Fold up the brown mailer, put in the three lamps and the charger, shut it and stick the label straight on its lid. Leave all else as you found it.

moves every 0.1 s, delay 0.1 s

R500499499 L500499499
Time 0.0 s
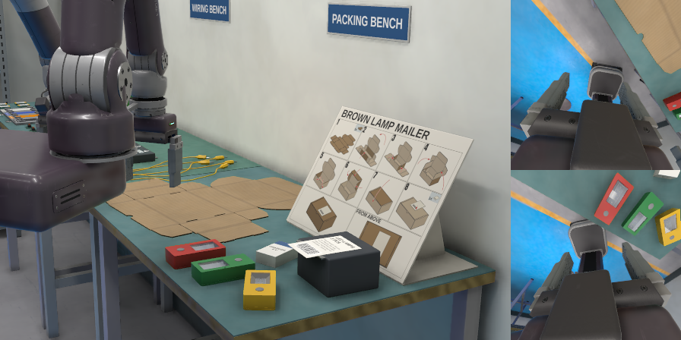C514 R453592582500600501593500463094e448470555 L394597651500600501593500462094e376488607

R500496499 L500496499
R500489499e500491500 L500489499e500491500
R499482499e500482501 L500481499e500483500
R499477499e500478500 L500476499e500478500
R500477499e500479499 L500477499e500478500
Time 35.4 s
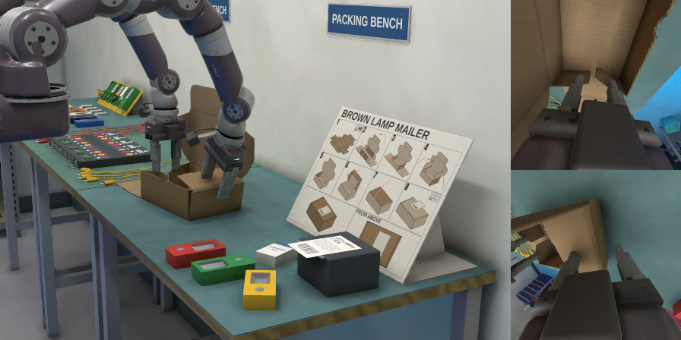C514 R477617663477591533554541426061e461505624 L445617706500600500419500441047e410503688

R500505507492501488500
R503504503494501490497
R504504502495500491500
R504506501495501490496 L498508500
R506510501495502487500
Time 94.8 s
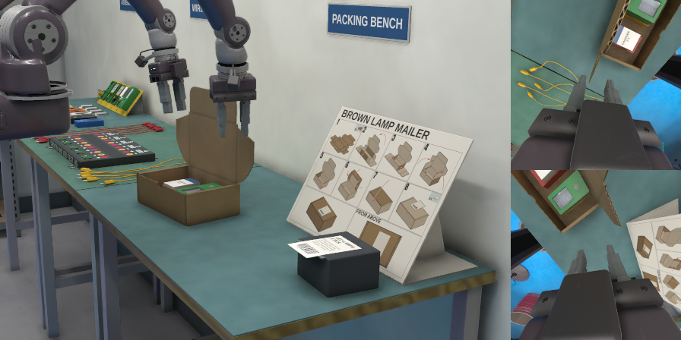C514 R493580644501599514595495531040e453472610 L451580720516598493428506431036e400478694

R516498517501482498500 L506501502503512500500
R511501523502482498497 L504500502502507500500
R506504528502484499500
R503505530502487499500
R501503519501492499500 L499499499
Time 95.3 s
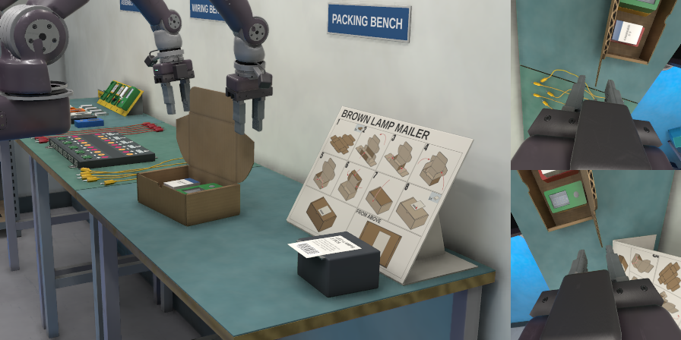C514 R500581656498599516581492558037e456480616 L453581721515599494420508440039e401480694

R499500507
hold
hold
hold
hold
R500513499 L500512499500500499497
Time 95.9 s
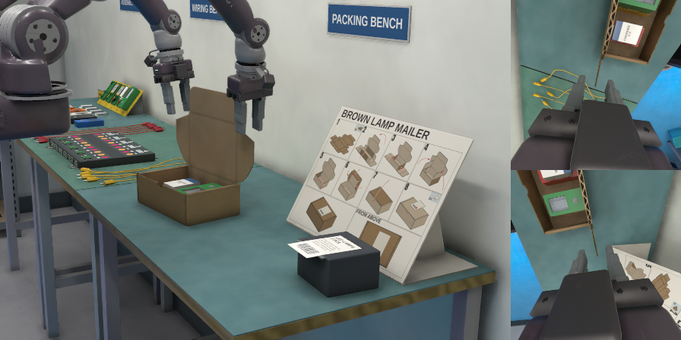C514 R499581658499599516580491560037e456481617 L453581720515599494420508440039e401480694

R500525498501500500483 L500524498
R499524498 L499523498500501500484
R498515498500500500478 L498515498500501500464
R496507497 L496507497
R494503497500502499500 L495503496500499500500
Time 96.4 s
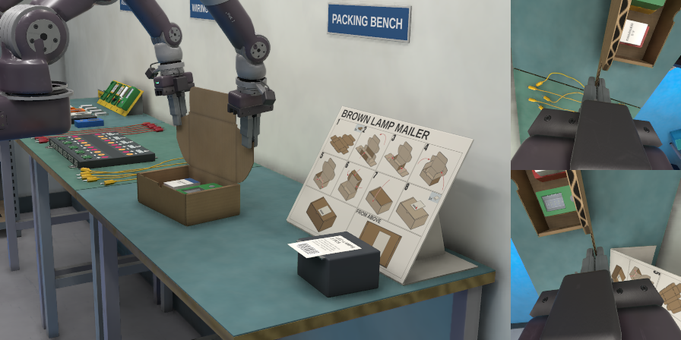C514 R499590658498599516580491560002e459486619 L453589720515599494420509441002e403485695

R494504496500506500500 L494504496500494500500
R493504496500511501500 L493504495499488500500
R491504495500516501500 L493504494499484500500
R491504496501518501500 L493504493498482500500
R491504496500519502500 L493504493498481500500
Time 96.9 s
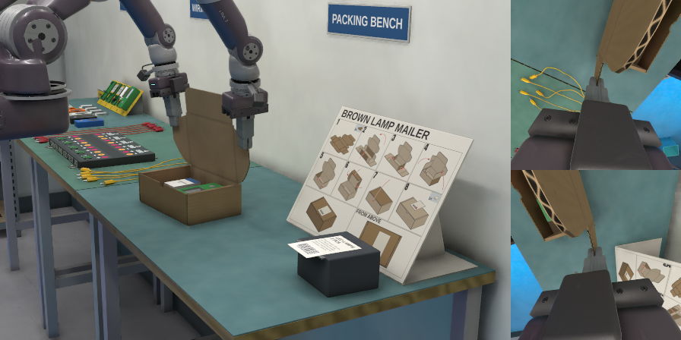C514 R496590656502598519589490544002e457483617 L451590718518598496432510427002e402482694

R491504497500519502500 L493504493498481501500
R491504497500519502500 L494504492498481501500
R490504498501519502500 L494504492498481500500
R490504498501519502500 L495504491498481500500
R491504499501519503500 L495503491497481501500
